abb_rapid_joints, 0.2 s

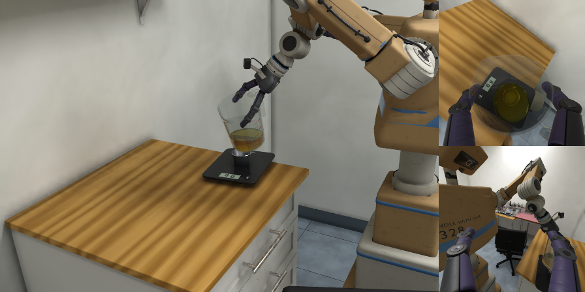R joints 88 34 -70 82 -48 72 149, 350 -59 363, -53 85 -7, 85 53 3, 126, tips 0 -74 146, 0 74 147. L joints 134 14 -124 122 -72 -9 -35, 463 229 202, 60 22 -77, 60 -76 26, 109, tips 0 62 147, 0 -64 149. Torso joints 537. Camera -119 1306 612, 48 -78 -39, -86 -50 -5
T_ROB_R: MoveAbsJ [87.8,34.3,-69.6,82.0,-47.5,71.6,148.7], vmax, fine, tool0;
T_ROB_R: g_MoveTo 126.1;
T_ROB_R: Set_thumb [0.0,-74.4,146.1];
T_ROB_R: Set_index [0.0,73.6,146.7];
T_ROB_L: MoveAbsJ [134.0,13.7,-123.5,122.0,-72.2,-9.1,-34.9], vmax, fine, tool0;
T_ROB_L: g_MoveTo 109.4;
T_ROB_L: Set_thumb [0.0,62.3,147.1];
T_ROB_L: Set_index [0.0,-63.8,148.7];
Set_torso [536.6];

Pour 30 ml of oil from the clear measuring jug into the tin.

T_ROB_R: MoveAbsJ [87.8,34.4,-69.5,82.0,-47.5,71.5,148.8], vmax, fine, tool0;
T_ROB_L: MoveAbsJ [133.7,6.1,-120.2,115.8,-70.8,-4.7,-31.4], vmax, fine, tool0;
T_ROB_L: g_MoveTo 94.3;
T_ROB_L: Set_thumb [0.0,23.5,146.2];
T_ROB_L: Set_index [0.0,-10.4,147.1];
